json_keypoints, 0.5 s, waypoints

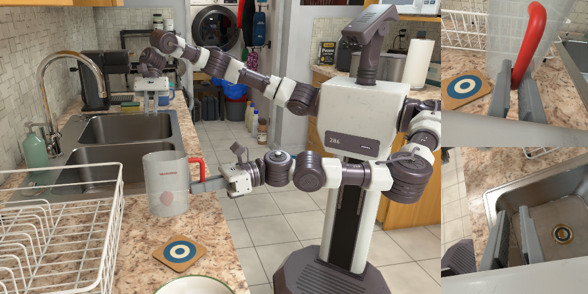R 552 -526 173, 60 49 -63, 63 -78 0, 16. L 736 -225 96, 76 -64 -11, -65 -74 -18, 11. Camera 1246 215 491, -76 -52 -39, -56 83 0
{"right": {"points": [480.3, -585.0, 249.3, 540.8, -512.3, 173.3, 563.7, -540.4, 173.3]}, "left": {"points": [644.4, -147.6, 108.5, 725.5, -236.0, 92.9, 745.7, -213.0, 98.6]}}

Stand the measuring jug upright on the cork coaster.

{"right": {"points": [480.0, -585.2, 249.3, 540.6, -512.5, 173.4, 563.4, -540.6, 173.4]}, "left": {"points": [698.1, -73.9, 94.9, 783.8, -157.2, 80.3, 796.5, -141.8, 80.4]}}
